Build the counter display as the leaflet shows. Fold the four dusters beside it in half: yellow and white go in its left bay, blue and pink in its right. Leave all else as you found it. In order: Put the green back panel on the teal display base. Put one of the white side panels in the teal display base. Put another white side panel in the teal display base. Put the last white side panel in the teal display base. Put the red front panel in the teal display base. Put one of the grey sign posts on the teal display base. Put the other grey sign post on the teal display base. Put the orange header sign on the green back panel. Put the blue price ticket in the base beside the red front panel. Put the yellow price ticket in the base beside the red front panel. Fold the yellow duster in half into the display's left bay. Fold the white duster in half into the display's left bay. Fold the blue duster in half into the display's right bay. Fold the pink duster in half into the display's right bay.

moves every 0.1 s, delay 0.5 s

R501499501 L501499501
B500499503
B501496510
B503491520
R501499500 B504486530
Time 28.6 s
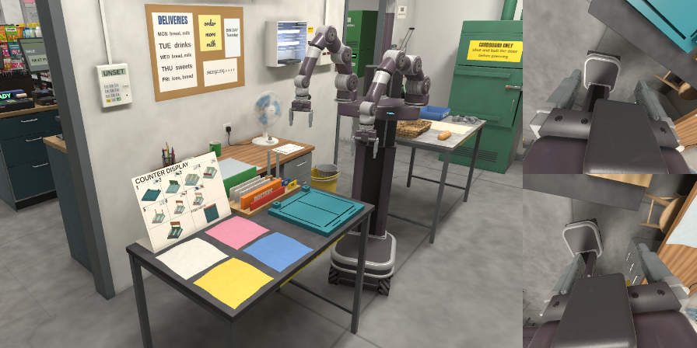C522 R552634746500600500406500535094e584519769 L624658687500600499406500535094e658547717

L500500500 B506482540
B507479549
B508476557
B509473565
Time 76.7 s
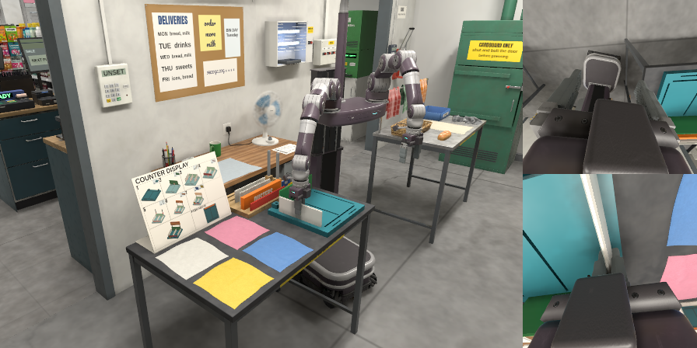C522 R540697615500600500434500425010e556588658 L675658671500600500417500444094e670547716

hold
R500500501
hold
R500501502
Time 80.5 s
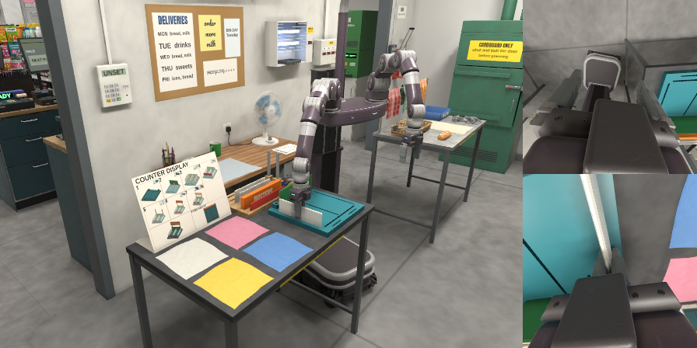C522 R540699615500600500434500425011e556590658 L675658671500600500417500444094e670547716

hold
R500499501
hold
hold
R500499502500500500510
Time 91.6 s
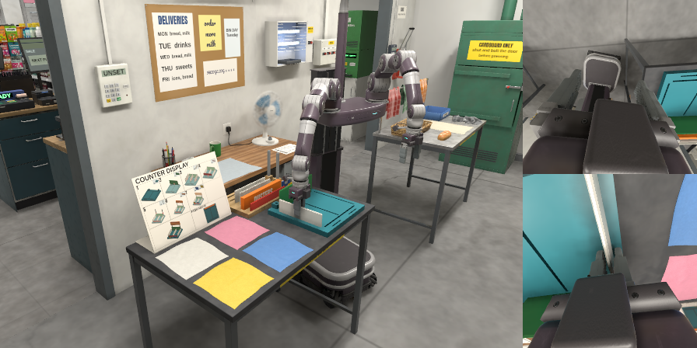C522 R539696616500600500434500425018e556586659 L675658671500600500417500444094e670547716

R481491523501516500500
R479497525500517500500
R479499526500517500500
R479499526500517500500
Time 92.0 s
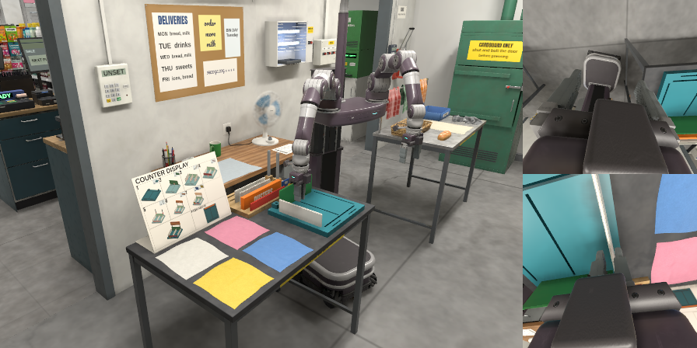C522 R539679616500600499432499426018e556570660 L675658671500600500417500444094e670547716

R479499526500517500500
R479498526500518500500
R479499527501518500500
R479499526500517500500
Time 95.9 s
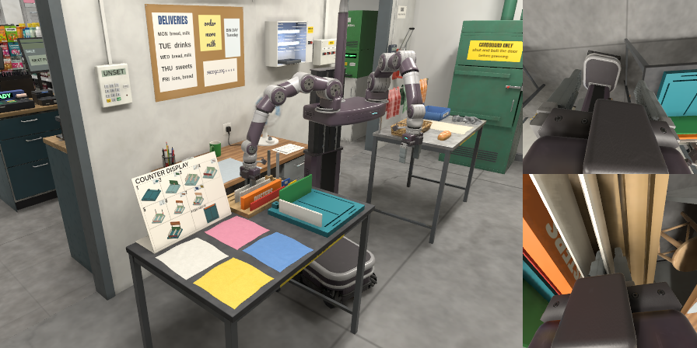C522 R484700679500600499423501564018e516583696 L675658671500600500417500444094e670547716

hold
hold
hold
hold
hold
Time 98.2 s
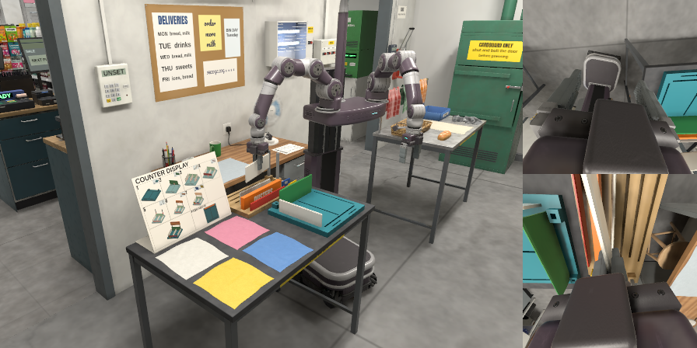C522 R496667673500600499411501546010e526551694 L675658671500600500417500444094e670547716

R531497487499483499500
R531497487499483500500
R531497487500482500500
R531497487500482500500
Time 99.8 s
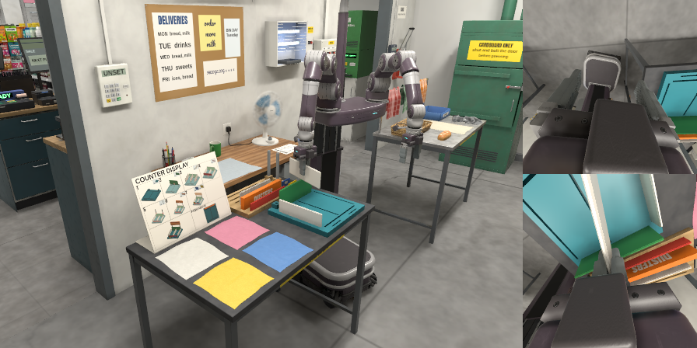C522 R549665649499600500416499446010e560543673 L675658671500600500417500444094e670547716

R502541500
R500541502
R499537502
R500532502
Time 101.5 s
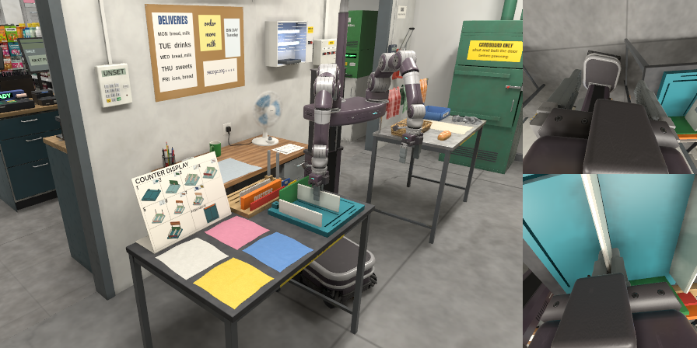C522 R563694642500600499434500424010e567569660 L675658671500600500417500444094e670547716

R500502502
hold
hold
hold
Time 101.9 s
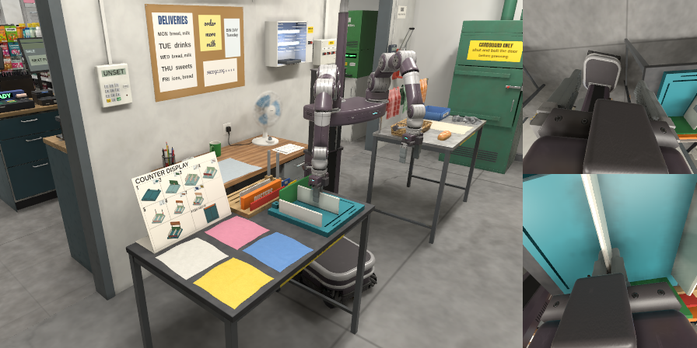C522 R563696642499600500434499425010e568571660 L675658671500600500417500444094e670547716

R500502501
R500505501
R500505501
R500504501
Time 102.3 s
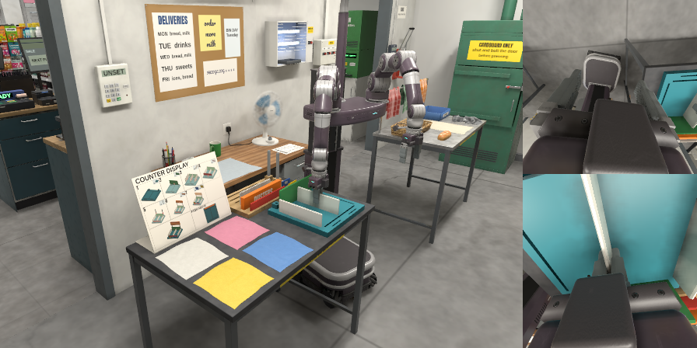C522 R563697642499600500434500425010e567573660 L675658671500600500417500444094e670547716

R500504502
R500504502
R500503501
R500505501e499506496 Le500501500
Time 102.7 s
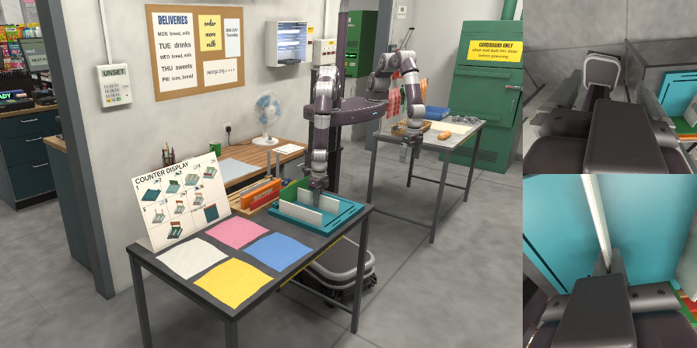C522 R563699642500600500434500425010e567574659 L675658671500600500417500444094e670547716

hold
hold
hold
hold
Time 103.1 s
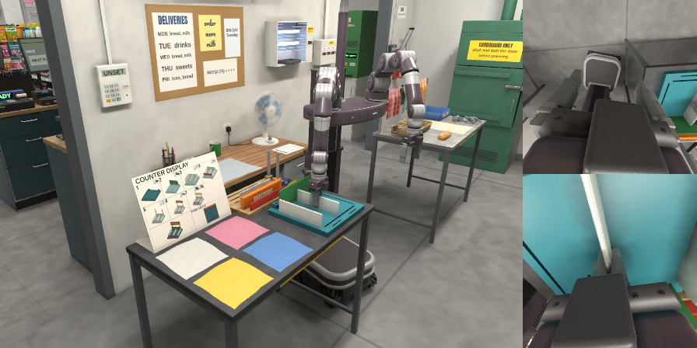C522 R563701642500600500434500425010e567576659 L675658671500600500417500444094e670547716

R500504501
R500503501
R500501501
R500501501500500500510
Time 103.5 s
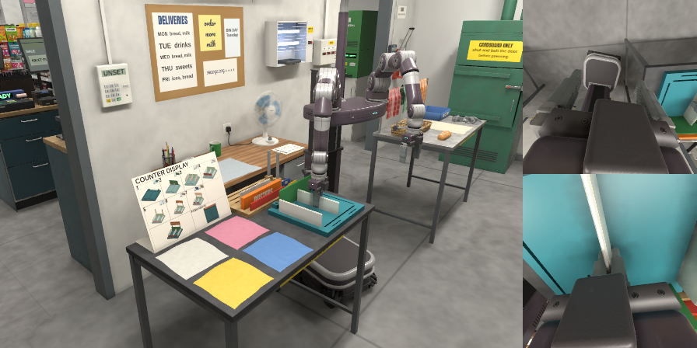C522 R563701642500600500434499425010e567576658 L675658671500600499417500444094e670547716

R500501501500500500508
hold
hold
hold
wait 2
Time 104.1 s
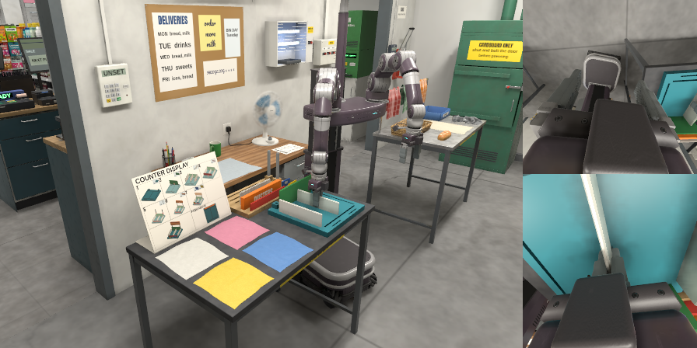C522 R563701642500600500434500425015e567576658 L675658671500600500417500444094e670547716

hold
hold
R500493502
R500487502
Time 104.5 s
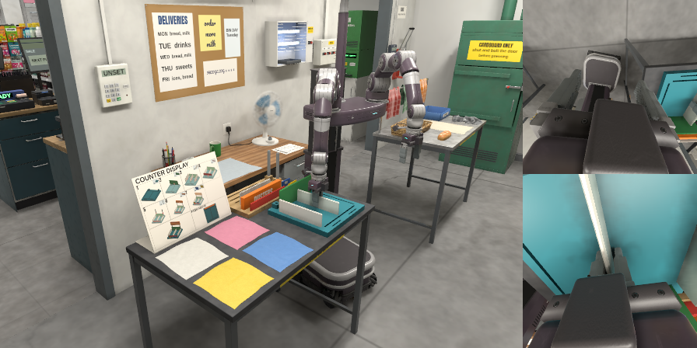C522 R563701642500600500434500425018e567576658 L675658671500600500417500444094e670547717

R500477502
R500468501
R500459501
R500455501
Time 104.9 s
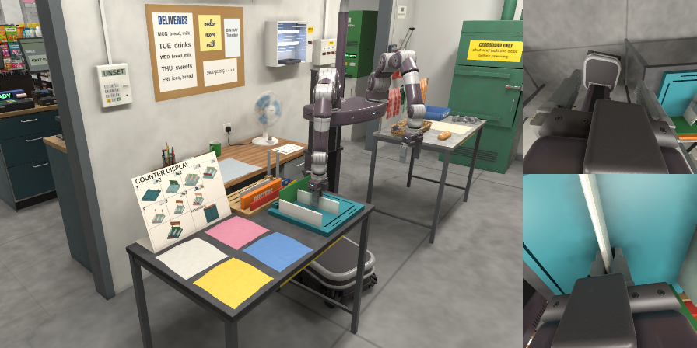C522 R563701642500600500434500425018e567576658 L675658671500600500417500444094e670547717

R495460503500503500500
R488468506500507500500
R481481510501512500500
R476492512501516500500
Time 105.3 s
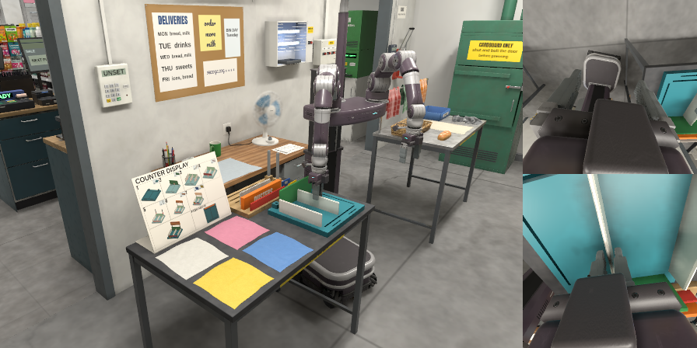C522 R563690642500600500434499425018e567567660 L675658671500600500417500444094e670547717

R473498513500517500500
R472499513500517500500
R472499514500518500500
R473499514500518500500
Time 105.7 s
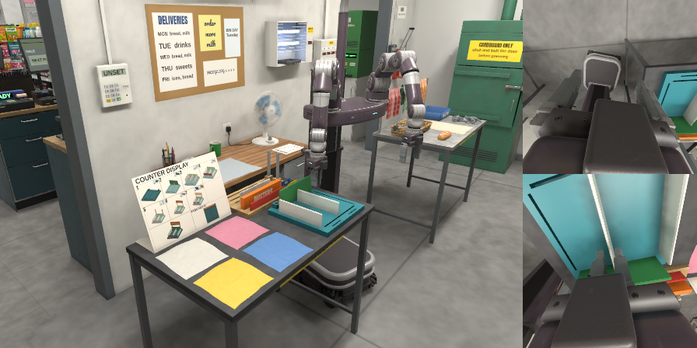C522 R559675644499600499429499430018e566552665 L675658671500600500417500444094e670547717

R473499514500517500500
R473499513500517500500
R472499513500517501500
R472499513500517501500
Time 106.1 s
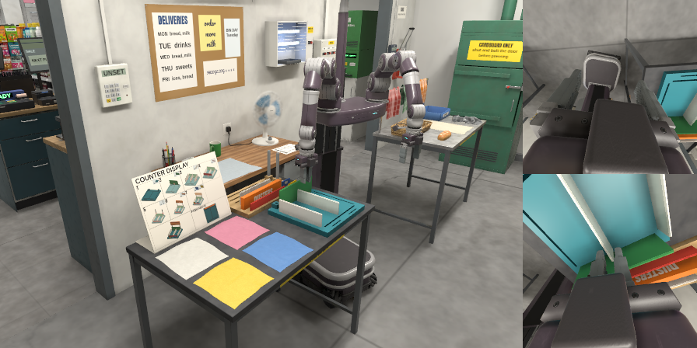C522 R548674649500600500414500450018e558551669 L675658671500600500417500444094e670547716

R472499513500518500500
R472499513500518500500
R472499513500517500500
R472499513500517501500
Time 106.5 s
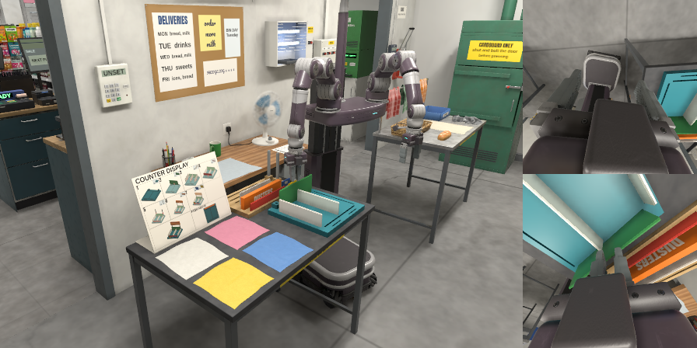C522 R536674654500600499403500474018e549551673 L675658671500600500417500444094e670547717

R473499514500518501500
R473499513500518500500
R472499513500517500500
R472499513500517500500
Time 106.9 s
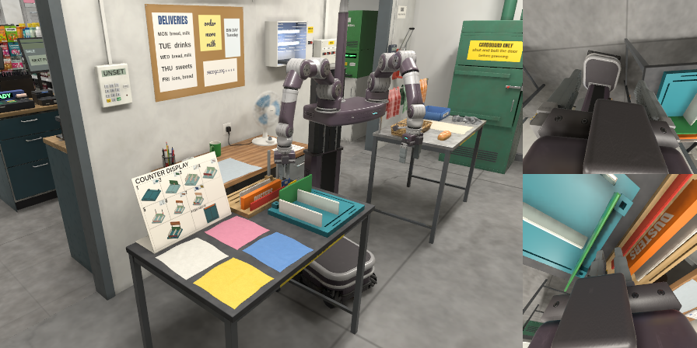C522 R524674659501600499400501500018e541552678 L675658671500600500417500444094e670547717

R472499513500517501500
R472499514500517501500
R473499513500517500500
R474502513500517500500
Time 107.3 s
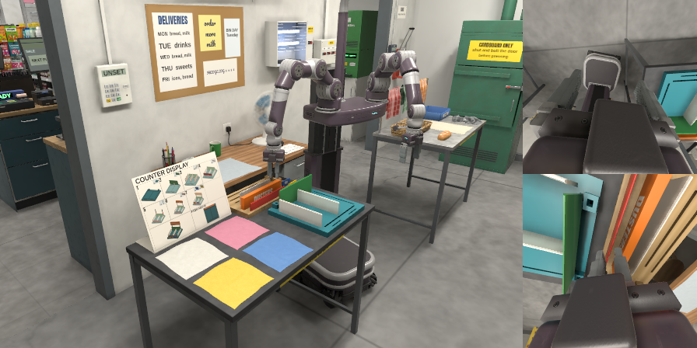C522 R512674664501600499403501526018e533553684 L675658671500600500417500444094e670547716

R479510511500514501500
R484520508500510501500
R492529504500505500500
R498535502
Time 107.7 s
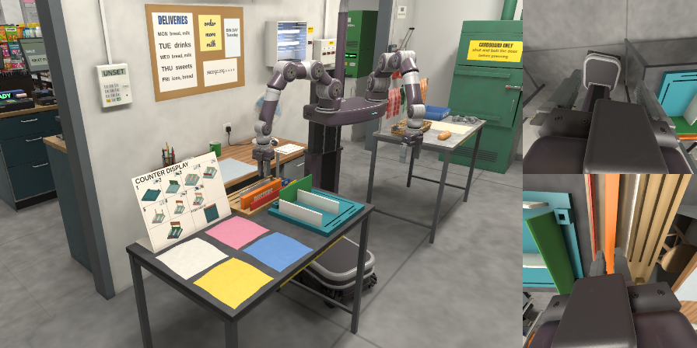C522 R499674670500600499413501550018e527555689 L675658671500600500417500444094e670547716

R501534501
R502530501
R502525501
R501521501
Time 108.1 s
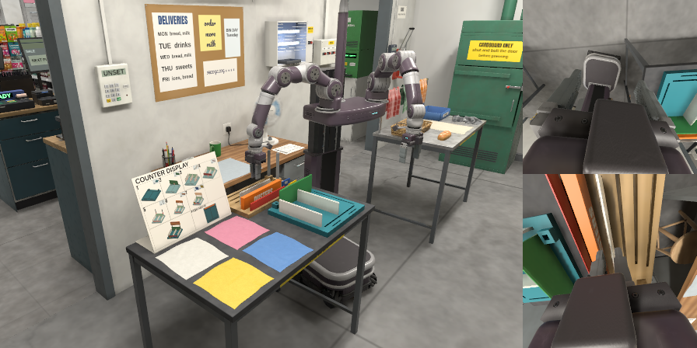C522 R491680674500600499424501565018e522562693 L675658671500600499417500444094e670547716

R500514501
R500508501
hold
R501500501
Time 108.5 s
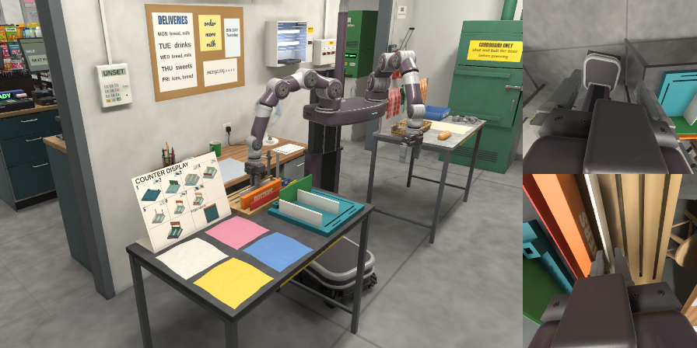C522 R491695674501600499424501565018e519575692 L675658671500600500417500444094e670547716

hold
hold
R501499501500500500482
hold
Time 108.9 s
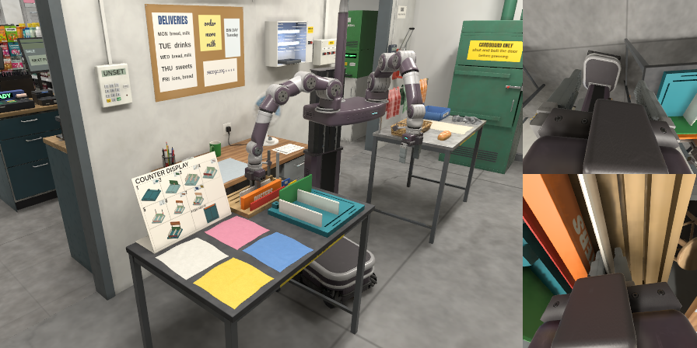C522 R491700674500600499424501565018e519582691 L675658671500600500417500444094e670547716

hold
hold
hold
hold
R500494501
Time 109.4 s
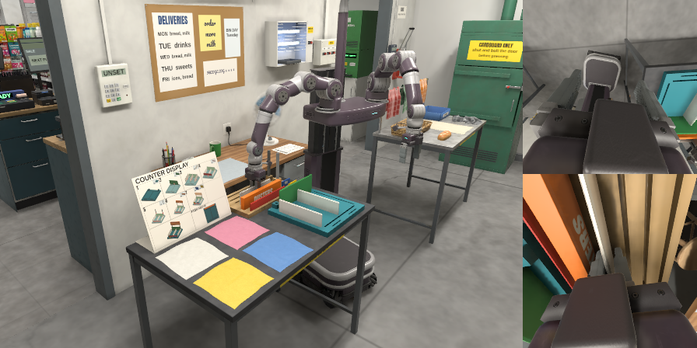C522 R491700674500600499424501565010e519582691 L675658671500600500417500444094e670547716

R500488501
R500477501
R500467501
R500458501
R501454501500500500500
R501452501
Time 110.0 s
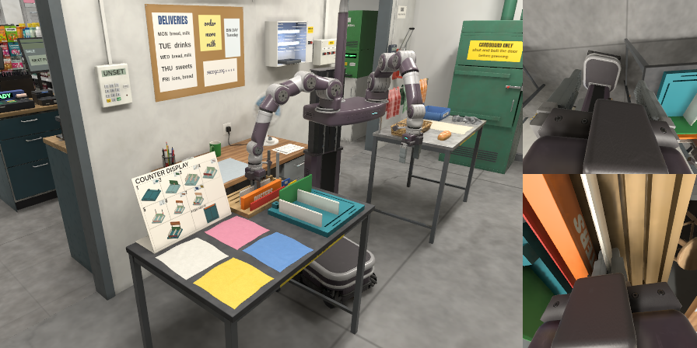C522 R491699673500600499424501565010e519581691 L675658671500600500417500444094e670547716

R504455501500499499500
R513466500500494499500
R524479500500488500500
R532489500500485500500
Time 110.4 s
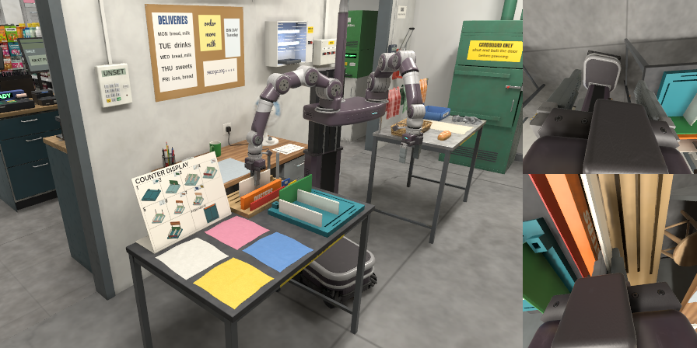C522 R491685673500600499424500565010e520569692 L675658671500600500417500444094e670547716

R536495500500484500500
R537497499500483500500
R537497499501482499500
R537497500501483499500
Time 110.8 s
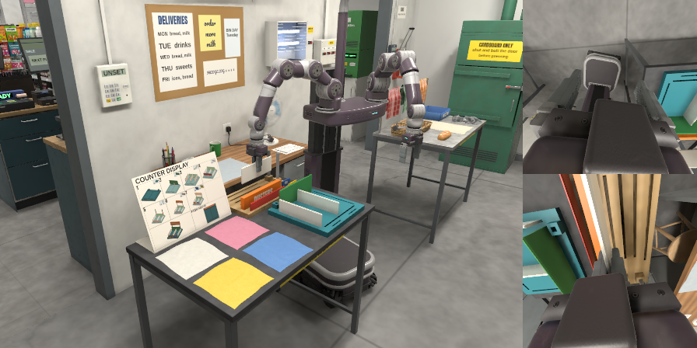C522 R494669673500600499420501560010e524553694 L675658671500600500417500444094e670547716

R537497500500483500500
R537497500500483500500
R537497500500483499500
R537497500500483499500
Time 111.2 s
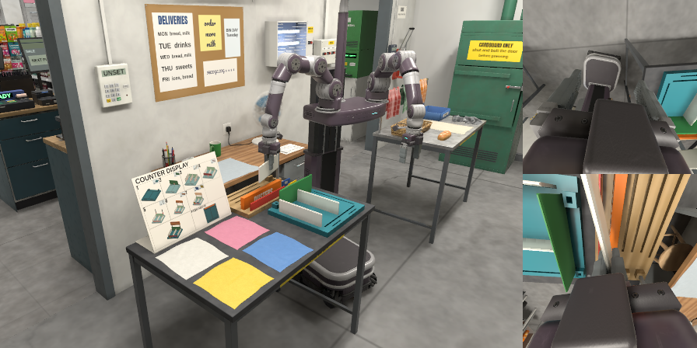C522 R509667673499600499408500539010e531547691 L675658671500600500417500444094e670547716

R537497500500483500500
R537497500500483500500
R537497500500483499500
R537497500500483499500
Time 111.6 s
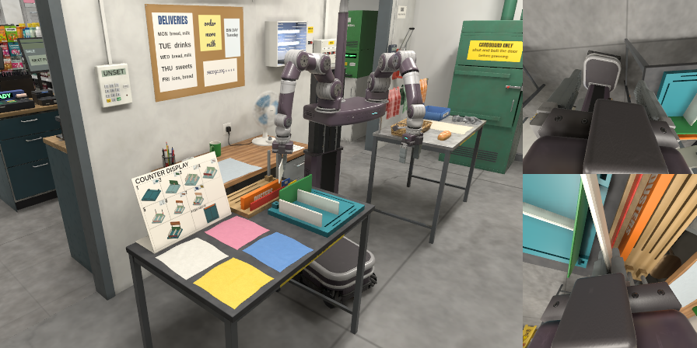C522 R525666672499600500401499514010e539543687 L675658671500600500417500444094e670547716

R537497500500483500500
R536497500500483500500
R536497499500483500500
R536497499500483500500
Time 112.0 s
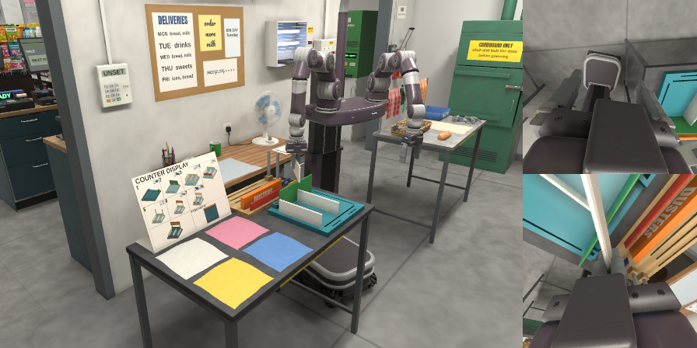C522 R541666671499600500401499489010e548540683 L675658671500600500417500444094e670547716

R536497499500483500500
R537498500500483500500
R536498500500483500500
R535498500500482500500
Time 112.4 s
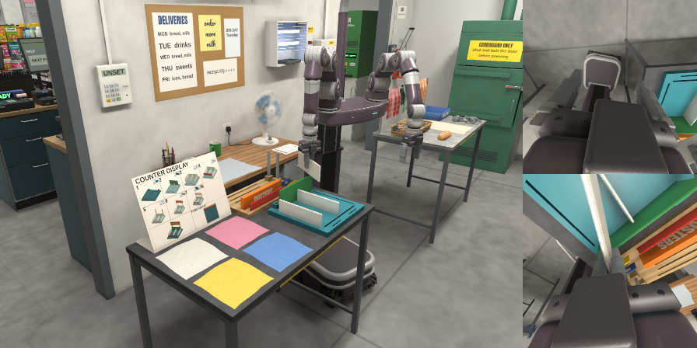C522 R557665670500600500407500464010e559539679 L675658671500600500417500444094e670547716

R533501499500483500500
R525513499500488500500
R516525499500493499500
R508534500
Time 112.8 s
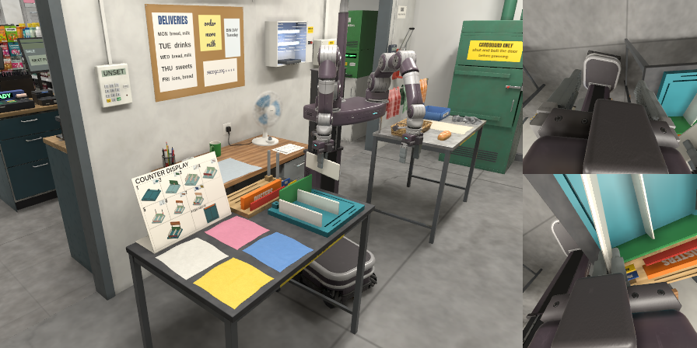C522 R573665670499600499419499442010e572538676 L675658671500600500417500444094e670547716

R502538500
R500537501
R500531501
R500521501
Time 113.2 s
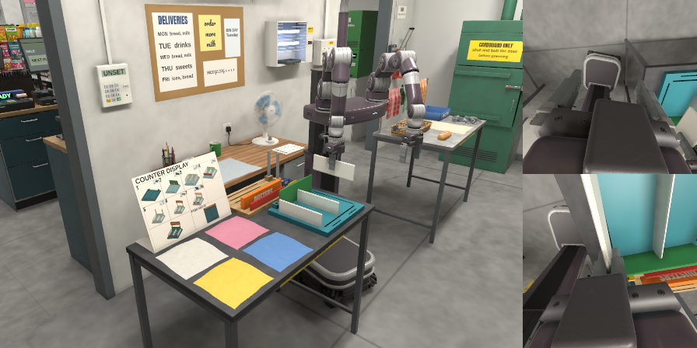C522 R585668669499600500433499426010e585540672 L675658671500600499417500444094e670547716

R500512502
R500505502
hold
hold
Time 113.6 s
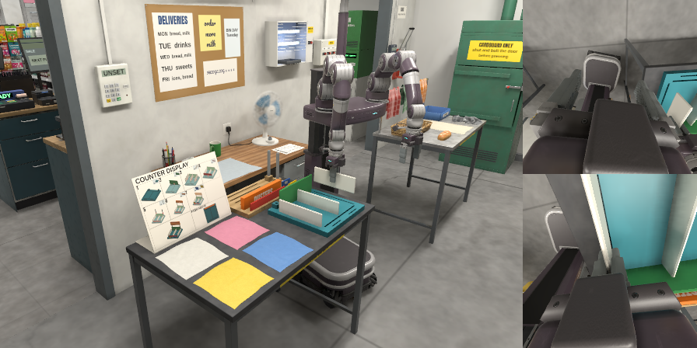C522 R586684669500600500434500425010e586556666 L675658671500600500417500444094e670547717

hold
R501504500
R502509500
R502511501
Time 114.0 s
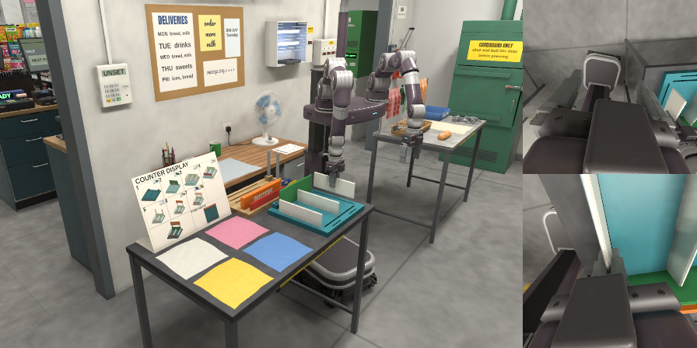C522 R586690669500600500434500425010e586563664 L675658671500600500417500444094e670547717

R501511501
R500508501
R500505501
R500504502
R500504502
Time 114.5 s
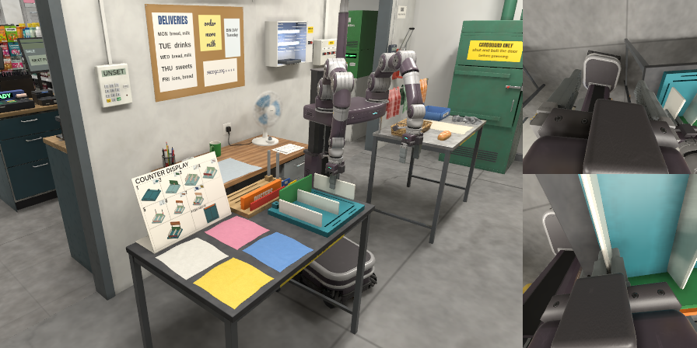C522 R586692668500600500434500425010e587565663 L675658671500600500417500444094e670547717

R500502501
hold
hold
R500502501
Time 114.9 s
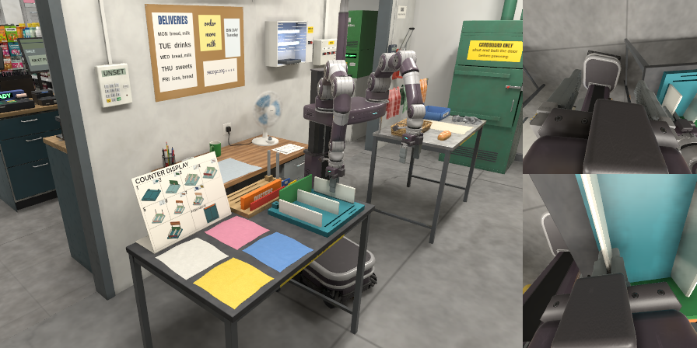C522 R587696668500600500434500425010e587570662 L675658671500600500417500444094e670547717

R500505501
R500505501
R500504501
R500505501
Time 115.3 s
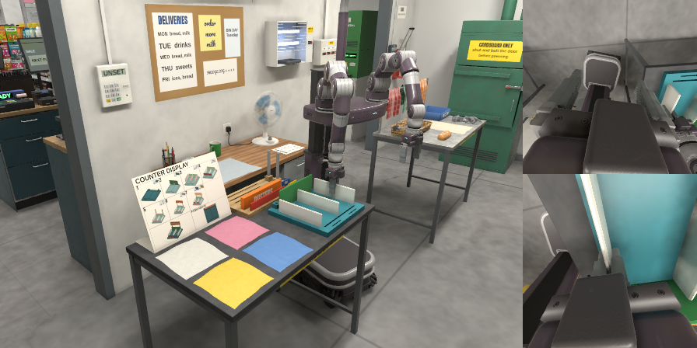C522 R587698669500600500434500425010e587571662 L675658671500600500417500444094e670547717

R500505501
R500503501
R500504501
hold
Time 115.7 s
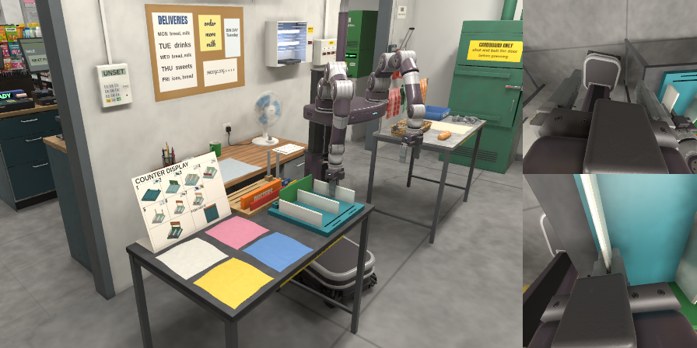C522 R587700668500600500434500425010e587573662 L675658671500600500417500444094e670547716

hold
R500503501
R500502501
R500501501
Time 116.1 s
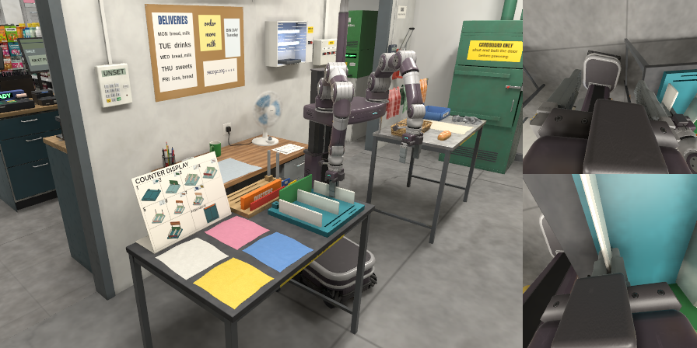C522 R586701669500600500434499425010e587575662 L675658671500600499417500444094e670547716

R500500501500500500510
R500500501500500500508
hold
hold
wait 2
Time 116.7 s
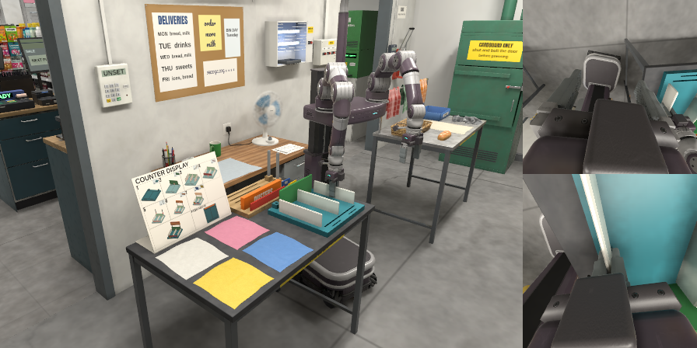C522 R586701669500600500434500425010e587575662 L675658671500600500417500444094e670547716

hold
hold
hold
hold
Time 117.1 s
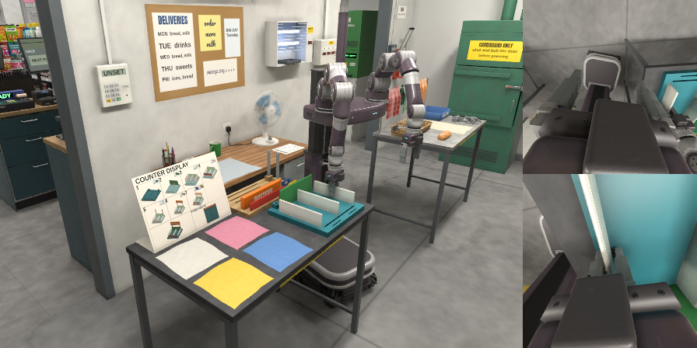C522 R586701668500600500434500425018e587575662 L675658671500600500417500444094e670547716

R501499501
R501496501
R500491501
R500483501
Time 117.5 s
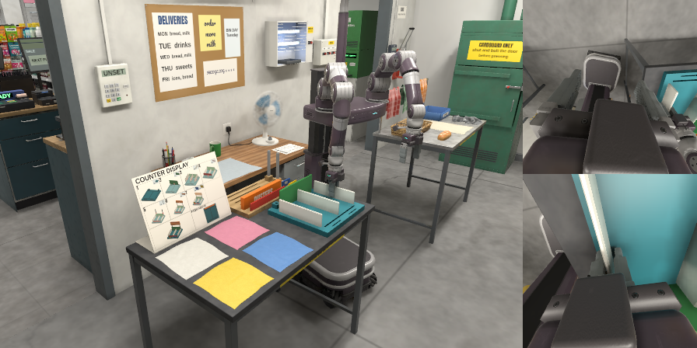C522 R586701668500600500434500425018e587575662 L675658671500600500417500444094e670547717

R500473501
R500463501
R500456502
R497457501500502500500
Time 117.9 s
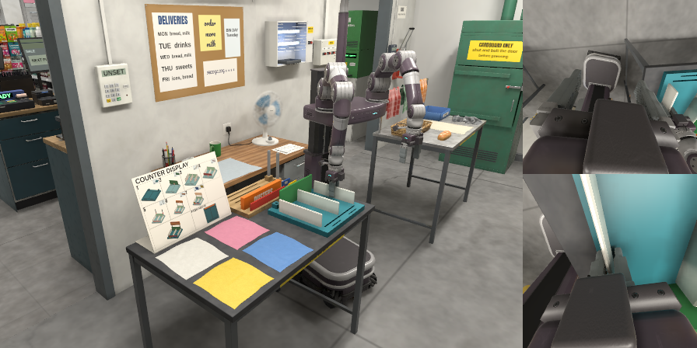C522 R587700668500600500434500425018e587574662 L675658671500600500417500444094e670547717

R491463501500505500500
R484474501500509500500
R477487500500514500500
R472496499500517500500
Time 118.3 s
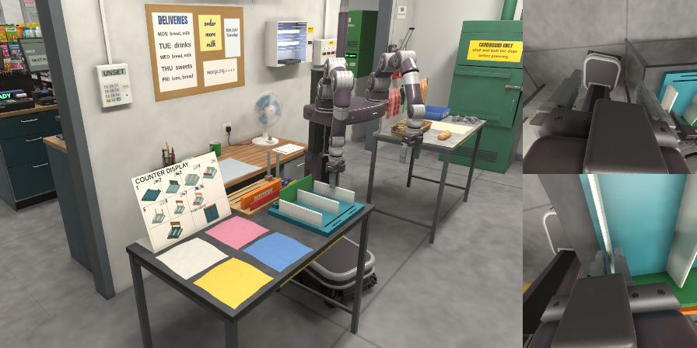C522 R586688668500600500434499425018e587563664 L675658671500600500417500444094e670547717

R470499499500518500500
R470499500500518500500
R471499500500518500500
R471499500500518500500
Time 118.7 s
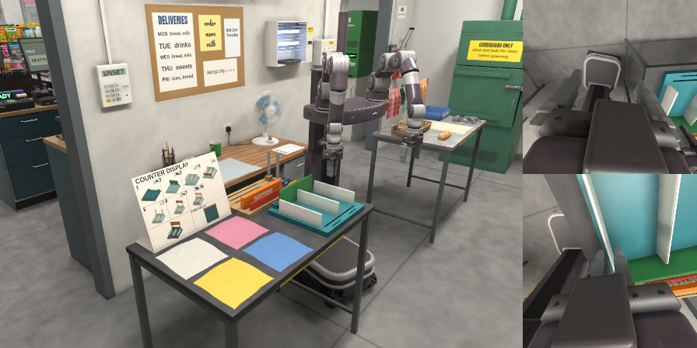C522 R582674669500600499427499432018e583548669 L675658671500600500417500444094e670547716

R471499500500518501500
R470500499500518501500
R470499499500518500500
R471499500500518500500e475501502 Le500501501
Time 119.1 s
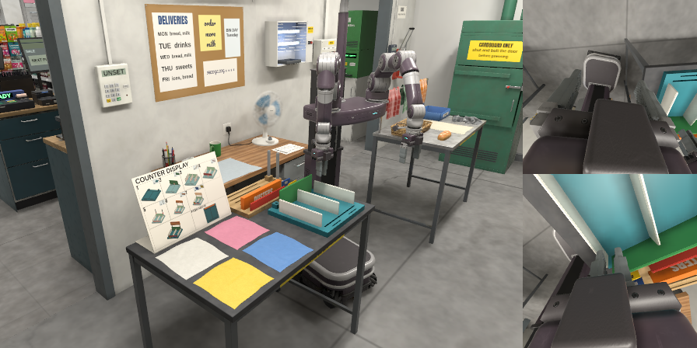C522 R569674668500600499412500453018e571547671 L675658671500600500417500444094e670547716

R471499499500517500500
R471500499500517500500
R470499498499518500500
R475498499499515500500
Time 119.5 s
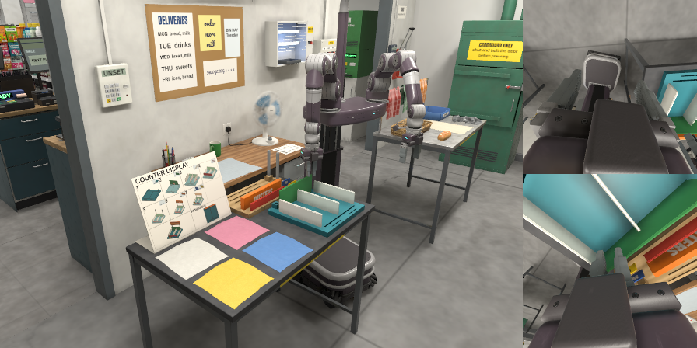C522 R556674667500600499402500478018e560547674 L675658671500600500417500444094e670547716

R483499501499511500500
R489499501500508500500
R491499501500506499500
R494500502e479497482
